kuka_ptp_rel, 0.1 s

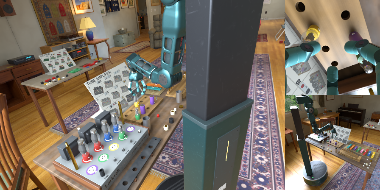R joints -11 4 103 -24 -74 -143, 454 32 144, 0 0 -100, -90 44 0, 43, tips 0 -29 152, 25 15 153, -26 15 152. Torso joints 798. Base. Camera -458 447 627, 80 -39 -45, -49 -86 -12

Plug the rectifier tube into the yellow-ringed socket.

PTP_REL {A1 0.33, A2 2.03, A3 -3.28, A4 0.01, A5 1.28, A6 0.23}
GRIP(42.5)
